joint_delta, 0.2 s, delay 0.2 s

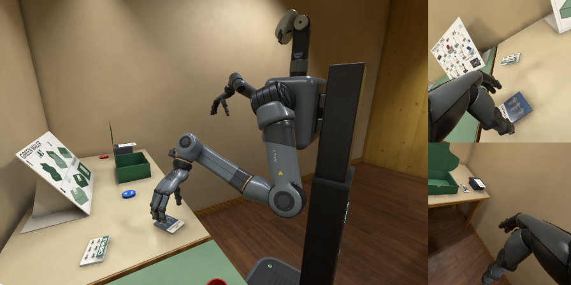R joints 44 58 -27 128 51 -97 58, 552 -176 305, 0 0 -100, 100 0 0, 96, tips 17 -13 122, 29 106 123, 6 107 125, -18 107 121. L joints -26 16 6 133 -19 -107 83, 291 462 66, 0 0 -100, 8 -100 0, 80, tips 17 1 124, 28 -95 125, 6 -95 125, -17 -95 121. Torso joints 682. Base. Camera -185 811 440, 60 -76 -25, -78 -62 -1

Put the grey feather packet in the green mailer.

R500500500501500500500500 L486481481441480562538499t500500500i500500500m500500500r500501500 B500500500
